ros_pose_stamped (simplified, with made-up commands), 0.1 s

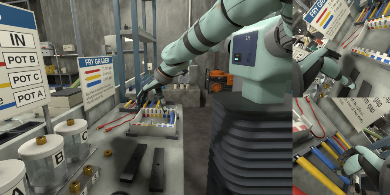R 489 -283 940, 0 -1 -100, 99 -16 0, 23, tips 13 21 105, 18 57 106, 3 57 106. L 473 185 1045, 0 0 -100, -88 48 0, 81, tips 13 10 103, 18 -89 104, 3 -90 105. Base. Camera 460 731 1229, 6 -96 -26, -100 -5 -4
right_pose: {position: {x: 0.4885, y: -0.2834, z: 0.9399}, orientation: {x: 0.761, y: 0.649, z: -0.002, w: 0.002}}
right_gripper: {position: 0.0229}
right_thumb: {thumb_x: 0.0125, thumb_y: 0.0213, thumb_z: 0.1046}
right_index: {index_x: 0.0180, index_y: 0.0569, index_z: 0.1057}
right_middle: {middle_x: 0.0034, middle_y: 0.0567, middle_z: 0.1055}
left_pose: {position: {x: 0.4727, y: 0.1854, z: 1.0448}, orientation: {x: 0.508, y: -0.861, z: 0.002, w: 0.001}}
left_gripper: {position: 0.0806}
left_thumb: {thumb_x: 0.0127, thumb_y: 0.0103, thumb_z: 0.1033}
left_index: {index_x: 0.0178, index_y: -0.0890, index_z: 0.1043}
left_middle: {middle_x: 0.0034, middle_y: -0.0895, middle_z: 0.1053}
base: {forward: 0.0000, left: 0.0000, turn_left: 0.000}

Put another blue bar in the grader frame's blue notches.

right_pose: {position: {x: 0.4887, y: -0.2829, z: 0.9313}, orientation: {x: 0.761, y: 0.649, z: 0.001, w: 0.000}}
right_gripper: {position: 0.0247}
right_thumb: {thumb_x: 0.0123, thumb_y: 0.0212, thumb_z: 0.1045}
right_index: {index_x: 0.0180, index_y: 0.0589, index_z: 0.1057}
right_middle: {middle_x: 0.0034, middle_y: 0.0587, middle_z: 0.1055}
left_pose: {position: {x: 0.4726, y: 0.1854, z: 1.0449}, orientation: {x: 0.508, y: -0.861, z: 0.002, w: 0.001}}
base: {forward: 0.0000, left: -0.0001, turn_left: 0.000}
